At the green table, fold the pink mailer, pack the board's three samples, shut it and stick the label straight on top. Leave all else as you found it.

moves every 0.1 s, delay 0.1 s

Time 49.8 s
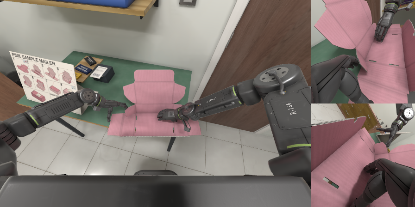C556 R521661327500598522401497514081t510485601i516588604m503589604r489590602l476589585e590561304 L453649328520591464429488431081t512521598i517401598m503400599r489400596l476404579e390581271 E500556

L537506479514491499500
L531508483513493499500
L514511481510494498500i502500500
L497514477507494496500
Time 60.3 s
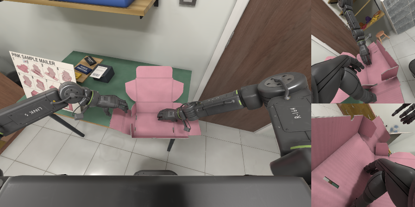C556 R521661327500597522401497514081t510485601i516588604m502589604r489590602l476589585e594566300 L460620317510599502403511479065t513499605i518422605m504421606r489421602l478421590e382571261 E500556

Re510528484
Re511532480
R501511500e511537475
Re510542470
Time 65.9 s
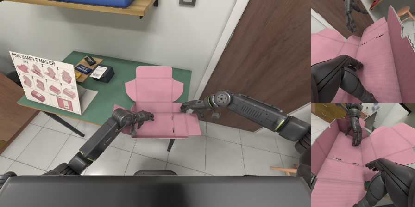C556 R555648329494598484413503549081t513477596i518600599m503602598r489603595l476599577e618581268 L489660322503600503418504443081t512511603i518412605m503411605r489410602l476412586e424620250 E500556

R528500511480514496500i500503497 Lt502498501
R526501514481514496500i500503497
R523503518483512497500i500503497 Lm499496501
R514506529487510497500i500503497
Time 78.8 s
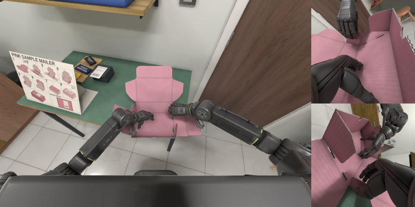C556 R531648333496585552400497497021t513522604i518556605m504554605r489554602l476558592e609597263 L490660322503600503418504443081t513509604i518412605m503414606r489410602l476412586e425620250 E500556

R499501500t500504500i500496500m500495500r500495500l500494500 Lm501505502
Rt500504500i500496500m500494500r500495500l501494500 Lt500495501
Rt500504500i500496500m500494500r500495500l501494500 Lm501504501
Rt499504500i500496500m500494500r500495500l500494500 Lt500496501m501503502
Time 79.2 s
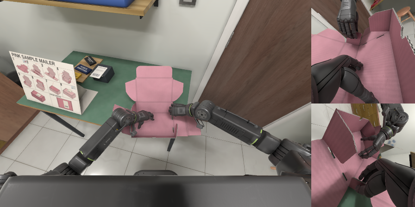C556 R531649333496585552400497497011t513526604i518551605m504548606r489548602l476551592e608597263 L490660322503600503418504443081t513509604i518412605m504414606r489410602l476412586e424620250 E500556

Rt499505500i500496500r500495500l500494500 Lm501502501
Rt500505500i500496500
Rt500500499i500496500 Lt500496501m501501501
Rt500500499i500495500r500499499 Lt500497501
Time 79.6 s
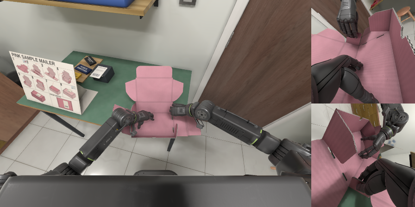C556 R531649333496585552400497497003t512530605i518547605m503544606r489543603l477544592e608598263 L490660322503600503418504443081t513509604i518412605m504414606r489410602l476412586e425620250 E500556

Rt500508498i500498499m500497498r500498499l500497500 Lm501500502
Rt502519494i499494497m500495497r501497499 Lm501499502
Rt503527489i499491495m500493496r501497499
Rt504527487i499489494m501492495r501495498l501497499 Lt500498500m501498501
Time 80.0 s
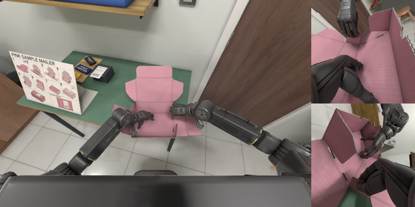C556 R531649333496585552400497497000t512531605i517543605m503543606r489543603l476542592e608598263 L490660322503600503418504443081t513509604i518412605m504413606r489410602l476412586e425620250 E500556

R501500501m501491496 Lm501498501
Rt503526488l502497499 Lm501497501
Lt500499501
Ri501490495m501491495r501494497l503498499 Lm501496501
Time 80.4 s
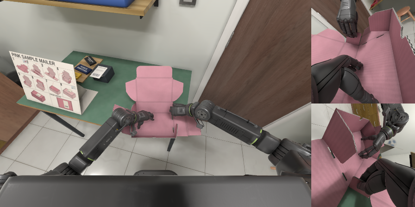C556 R531649333496585552400497496000t512532604i515542604m503543606r489543603l475541592e609597264 L490660322503600503418504443081t513509603i518412605m504413606r489410602l476412586e425620250 E500556

hold
Lm501495500
Lt501500500m500494500
Lt500497500i500501500m500497500r500502500l500502501
L499503498t500503499i500496498m500491499r500497498l500497498
L499493498t501504499m500490498
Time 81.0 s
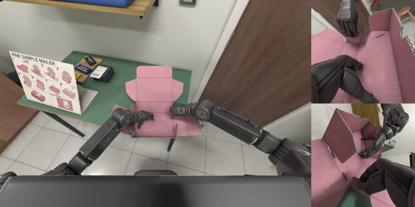C556 R531649334496585552400497496000t512532604i516542604m503543606r489543603l476541592e609597264 L490660322502600503418503443081t513509603i518413605m504413605r489411602l476413586e425620250 E500556

L501479497t501505498m501489498
L504462495t501504499m500495499
R500500499500500500500 L507450487500501500500t500501499m500502500
Rr501497499l500499500 L511447478501502498500m499505500
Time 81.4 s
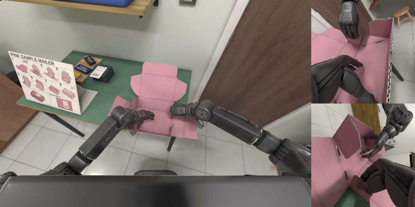C556 R531648333496585552400497496000t513533604i516544604m503543606r489541602l477540592e609597262 L490655320501600501418501443081t513514602i517412604m504402603r489407600l476409584e424619249 E500556

L515456465503505494500e493499488
L518471451505508490500e488499472
L520485439506511487500e490501450
L521494431507512485500e500503430
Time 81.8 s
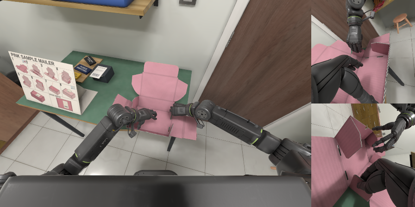C556 R531649333496585552400497496000t513534604i516544604m503543606r489541602l477539592e608597263 L494641312506600504416507447081t513513602i517411604m503407603r489407600l476409584e423619247 E500556

L521502431507512484500e504500424
Rt501524488i501487494 L520509436507512485500
R500501497504500500500 L517521446506510487500
R500503494510500500500i499488495l500501500 L514534457505508490500
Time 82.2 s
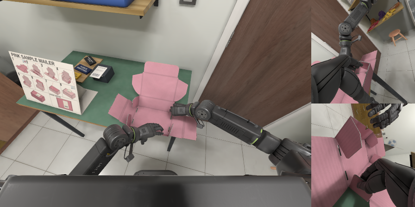C556 R531649333496585552400497496000t513533604i518544604m503542606r490541602l477539592e608597263 L501640291523597509412524459081t513514601i517411604m503407603r489407600l476409584e422619226 E500556

R499506490516500500500i494491496 L511545465504506492500
R499507488519500500500 L510551470503505494500e489491488
R499507489516500500500 L507544477502503495500
R499504493511500500500i499488494 L503529486
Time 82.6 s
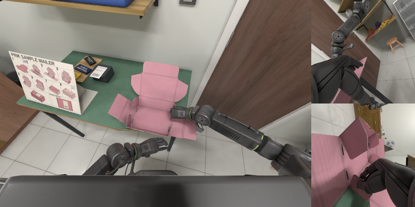C556 R531650332496578563400498496000t513533604i517544605m503542605r490541602l477540592e609599258 L506652279533594512412535468081t513514601i517411604m503407603r489407600l476409584e419616216 E500556

hold
hold
L500501499
hold
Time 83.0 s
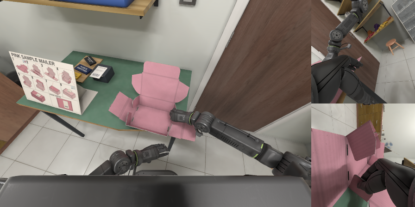C556 R531651330496572570400498496000t512533604i514544604m503542605r490541602l477540592e609601254 L507659276536593512413538469081t513514601i518411604m503407603r489407600l476409584e417615215 E500556

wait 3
R500500498t501524488i502487494m502491495l500499500 L500499500
hold
hold
Rt499524488i499489495
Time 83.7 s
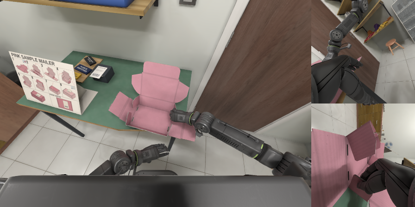C556 R531651330496571570400498496000t513533604i518544604m506542605r490541602l477539592e609601254 L507659276536593512413538469081t513514601i518410604m503407603r489407600l476409584e417615215 E500556

Ri498490496r500498499
R500499499
hold
L498500501
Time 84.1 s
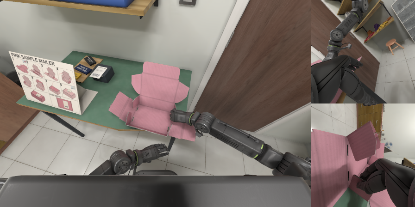C556 R531651330496571570400498496000t513533604i518544605m507542605r489541602l477539592e609601253 L507659276536593512413538469081t513514601i518410604m503407603r489407600l476409584e417615216 E500556

L491500510
L484501520
L479501527
L478501529
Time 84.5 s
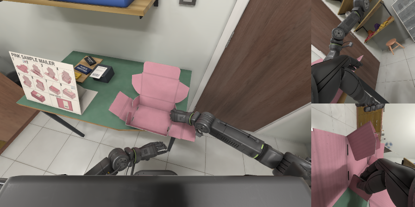C556 R531651330496571570400498496000t513533604i518544605m507542605r489541602l477539592e609601254 L504660280536593512413538469081t513514601i518410604m503407603r489407600l476409584e416615218 E500556

L483498526
L489495521e492499520
L498493515i500498499
L504492509
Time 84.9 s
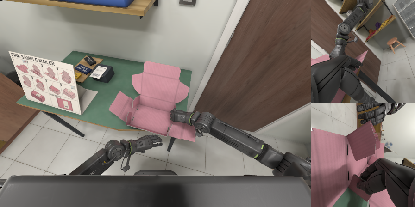C556 R531650330496571570400498496000t513533604i518544605m507542605r489541602l477539592e609601253 L499659288536593512413538469081t513514601i518410604m503407603r489407600l476409584e412614224 E500556

Rt500524488i499489494m497490494r501497499 L509493503l500499499
L513494499
L516496497l500499499
L517497495
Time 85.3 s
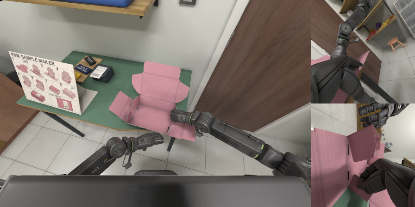C556 R531650330496571570400498496000t514533604i518543604m507542605r490541602l477539592e609601253 L502657289536593512413538469081t513514601i517411604m503407603r489407600l476409583e414615226 E500556

Ri499490496 L517497495
L517497495
L517498496l500500501
L516498496
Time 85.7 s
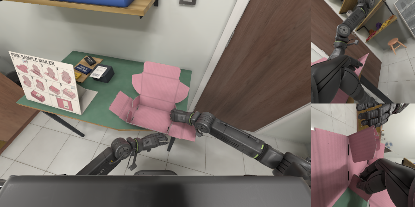C556 R531650330496571570400498496000t514533604i519544605m507542605r490541602l477539592e609601253 L507656288536593512413538469081t513514601i517411604m503407603r489407600l477409583e419618225 E500556

L512499497
hold
Ll499498499
Ll499497498
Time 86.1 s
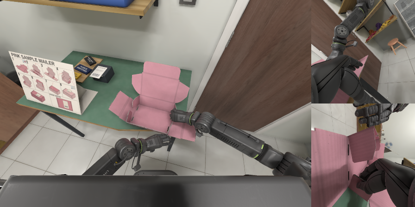C556 R531650330496571570400498496000t514533604i519544605m507542605r490541602l477539592e609601253 L511656287536593512413538469081t513514601i517410604m503407603r489407600l477411585e422619224 E500556

Ll499498499
hold
R499500499m497489493r501497498 L498499500l499499499
R498501498501502498500 L495499503
R496501498503503496500 L491499507
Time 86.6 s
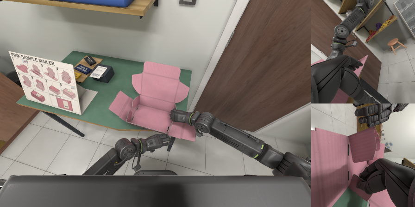C556 R531650330496571570400498496000t514533604i519544605m506542605r490540602l477539592e609601254 L511656287536593512413538469081t513514601i518410604m503407603r489407600l477410584e423619224 E500556

R495502496506505494500t500524488m498490494r500498499 L490500509e491497511
R494503496508505493500 L492500510l499498498
R493505494510505491500 L495500507
R493505494512505491500 Ll499497497
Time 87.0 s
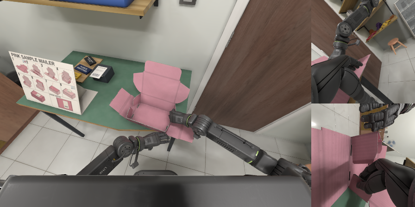C556 R530651329503567574400504500000t514533604i519544605m507542605r490540601l477539592e606605250 L508656290536593512413538469081t513514601i518410604m503407603r489407600l477411585e420619226 E500556

R495505493512503492500m497489494 Ll498497497
R497505494512502494500 Ll498497497
R498505494510500495500 Ll498496496
R498507494508500495500t502526487i497488494m498493496 Ll497495496
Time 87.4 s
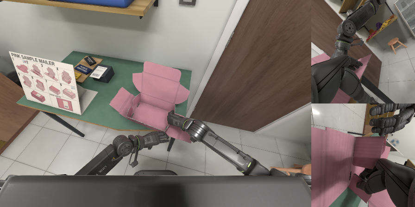C556 R529652329510558581401511505000t514533604i519544605m505542605r490540601l477539592e600611243 L508656291535593512413537469081t513514601i518409604m503407603r489407600l478411585e420619228 E500556

Ll497494495
Ll496494494
Ll497495495
R500500499502500499500 Ll497496496
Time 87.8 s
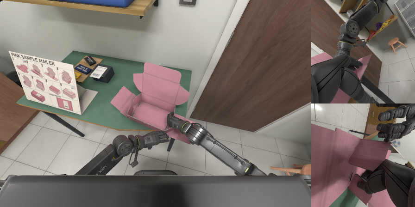C556 R529653327512554584401514505000t513534604i515545605m502542605r490540601l477539592e598613240 L508656291536593512413538469081t513514601i518409604m503407603r489407600l476408583e420619228 E500556

Rt503524488i501486494m502492496r500498499 Ll498496495
Ll498495495
Ll498495494
Ll498496495
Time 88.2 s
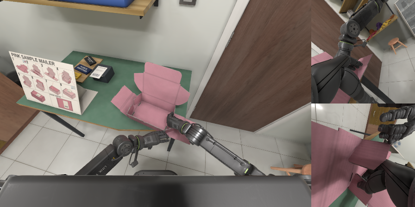C556 R529653327512553584401515505000t513534604i514545605m501542605r489540601l477539592e598613239 L508656291536593512413538469081t513514601i518409604m503407603r489407600l475405581e420619228 E500556

Rt502523488i503486493m503491494 L497499497t500495503i500507502m500505502r500504502l501508506
L492499493t500489503i500512502m500511502r500510502l502515509
L481499494500500501500t500488502m500511501r500510502l502515509
L468498501501500502500t500490501i500501499m500506500r500506500
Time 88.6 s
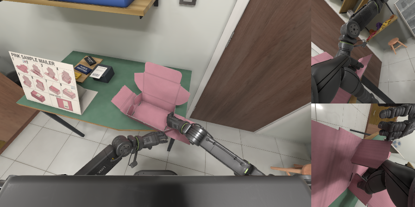C556 R528653327512552584401515505000t513534604i514545604m503542605r489540601l477539592e598613239 L507656290536593512413538469078t513507604i517419606m503414605r489414602l476415587e419618227 E500556

L454497511501499503500t500497500i500501499m500505500r500505500l500503501
L443495521501499504500r500504500l500501501e458476513
L437494527501498504500e455472517
L434494530501498504500t500497500
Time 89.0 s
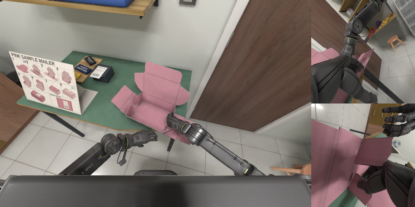C556 R529653327512552584401515505000t513534604i514545604m503542605r489540601l477539592e598613239 L493655294533594513412535469068t513502604i517421605m503421605r489420602l477420590e410613228 E500556

L433494532501497505500t499498500
L433494533501498505500
L433493534501498505500
L434493535502498505500
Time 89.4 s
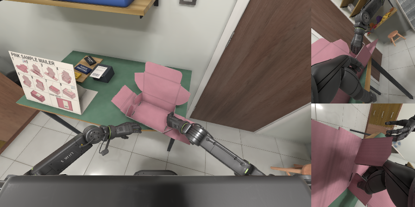C556 R529653327512552584401515505000t513534604i514545604m503542605r489540601l477539592e598613239 L472653304528595515411531467066t512499604i517422605m503421605r489421602l477420590e397604233 E500556

L434493535502498505500
L435493536502497505500
Rt501523488i502485493m501491495r500499500 L445494530
L464496519
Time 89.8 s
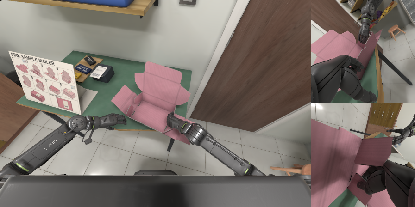C556 R529653327512552584401515505000t513534604i514545604m503542605r489540601l477539592e598613239 L451651315523596517410527465066t512499604i517422605m503421605r489421602l477420590e391596237 E500556

Rt500523489i501486494
Rt498524488i497490496r501498499 L495499502
Ri496492497r501498499
Ri497490496
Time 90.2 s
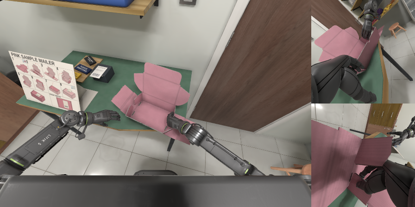C556 R529653327512552584401515505000t515534604i520545605m502541605r490539601l477539592e598613239 L444650319522596518410527465066t512499604i517422605m503421605r489421602l477420590e390595238 E500556

Ri498488495
hold
Rt497520491i498490496r500499499 L503499503
Rt497517492i499491496m503493496l500501500 L507499513
Rt496516493i499491496r500499500 L511499521500501501500
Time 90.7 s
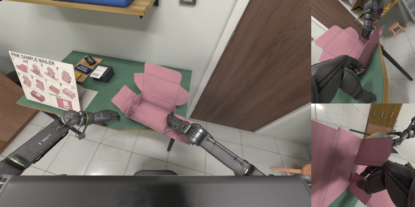C556 R529653327512552584401515505000t514534604i518546605m502541605r490539601l477539592e598613239 L445651319521596518410526465066t512499604i517422605m503421605r489421602l477420590e390595239 E500556

Rt496514494i499492497m502494497r500499500 L513499526
Ri499493497m499495497 L514499524
Rt496513494m499496498 L513499519
Rt496513495 L512499509
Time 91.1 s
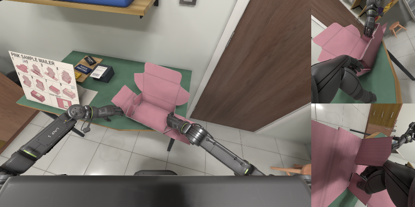C556 R529653327512552584401515505000t514534604i518546605m503542605r489539602l477540592e598613239 L448651327521596517410526465066t512499604i517422605m503421605r489421602l477420590e393598245 E500556

R501500500500498500500t496512495m501495497 L511499496
R502500499500497500500 L510499484500498500500
R503500499500495500500i499494498m500495498 L508500476
R503500499500494500500m500496498 L507499472500497500500
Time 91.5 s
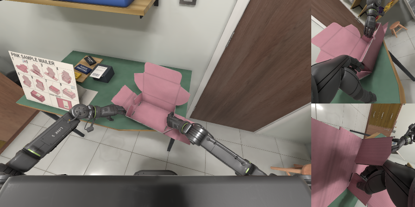C556 R529653327511552585401515503000t514533604i518546605m504542605r489539602l477540592e599613239 L452651326520596517410525465065t512499604i517422605m503421605r489421602l477420590e394599246 E500556

R503500499500494501500 L507500471500497499500
R503500499500494500500m500495498 L507499471500497499500
R503500499500494500500 L508499471500497500500
R503500499500494500500 L508499472500497500500i501498500
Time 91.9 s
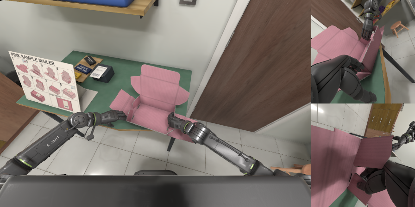C556 R529653327505552585401515497000t513533604i518546605m503542605r489539602l477540592e603610242 L453651318520596518411526461065t512499604i517423605m503421605r489421602l477420590e391597240 E500556

R504500499500494500500 L509499472500497500500
R504500499500494500500 L510499472
R504500499500494500500 L512499472500498500500
R503500499500494500500t496511496m501494497 L512500472500497500500
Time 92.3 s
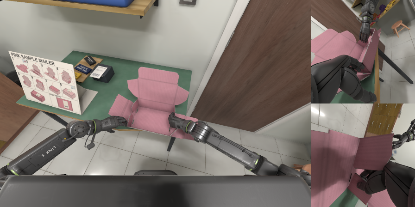C556 R530653327500552585402515490000t513533604i518546605m503542606r489540602l477540592e606606246 L456650309520596519413526459065t512500604i518422606m503421605r489421602l477420590e389594234 E500556

R503500499500495501500 L513500473500497500500
R503501500501495500500 L513500473500497500500i501497499
R503501500501495500500 L515499474500497500500i501496499
R503501499501495500500 L513499477i501495499
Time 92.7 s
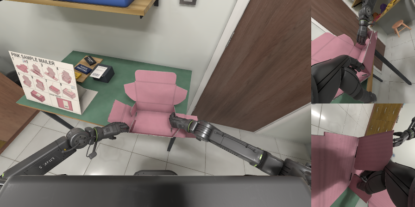C556 R531653327494552585402515484000t513533604i518545605m504542606r489540602l477540592e610602249 L460651301519596520414526456064t512500604i517425605m503421605r489421602l477420590e388592228 E500556

L510499485i501494500
R502500499 Li501494500
Rt498513495i500496499m500495497
hold
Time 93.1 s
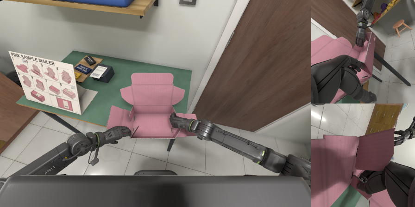C556 R531653327491552585403515481000t513532605i518544605m504542606r489540602l477540592e611600252 L462650296519596520415526454066t512500604i518420605m503421605r489421602l477420590e389593223 E500556

Li501498499
Li501499499
hold
L500500499i501500500
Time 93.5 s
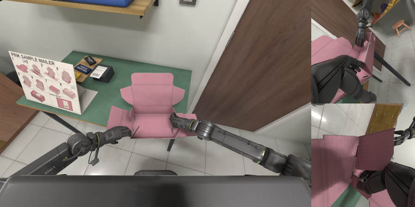C556 R531653327491552585403515481000t513532605i518544605m503542605r489540602l477540592e611599252 L462650296519596520415526455067t512500604i518419605m503421605r489421602l477420590e389593223 E500556

L496500499
L491500499i501501500
L489500496i500501500
L489500492
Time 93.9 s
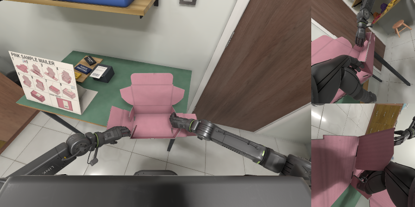C556 R531653327491552585403515481000t513532605i518544605m503542605r489540602l477540592e611599252 L460651296519596520415526455066t512500604i519420605m503421605r489421602l477420590e388591224 E500556

L491501481i499501500
L494502470
Rt499514495i499497498 L502503463
L513504462500501499500
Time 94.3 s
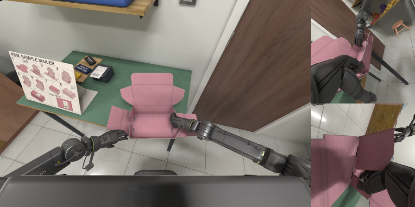C556 R531653327491552585403515481000t513532605i518544605m503542605r489540602l477540592e611600252 L458651290519596520415526454066t512500604i518421605m503421605r489421602l477420590e386587222 E500556

L531505467499502498500e518516475
L548507474499503496500e531534476
L562508482499504496500e544547480
L570509488499505495500e552553486
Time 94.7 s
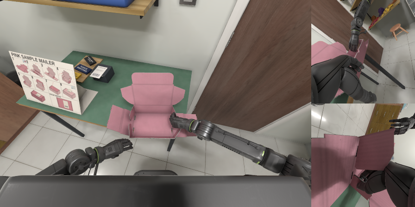C556 R531653327491552585403515481000t513533605i518545605m503542605r489540602l477540592e611600252 L468653281521596519415528456066t512500604i518421605m503421605r489421602l477420590e390589214 E500556

L573508491499505495500e556551492
L575508494499506494500e558548497
L575508496499505494500e559543502
L575508499500506494500e559538507
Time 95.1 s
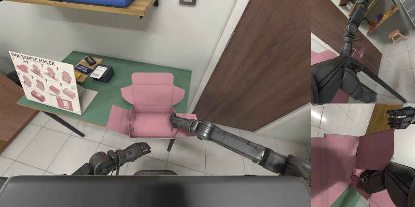C556 R531653327491552585403515481000t513533605i518545605m503542605r489540602l477540592e611600252 L490656278527595517414532460066t512500604i518421605m503421605r489421602l477420590e406606210 E500556

L574509504500505495500e559535514
L570509509500505495500e556530520
L553506509499504496500
L531503507
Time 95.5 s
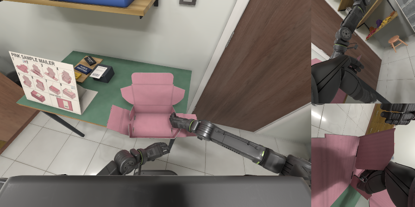C556 R531653327491552585403515481000t513533605i518545605m503542605r489540602l477540592e611600252 L513659279533593515414536465066t512500604i518421605m503421605r489421602l477420590e425617213 E500556

hold
hold
hold
hold
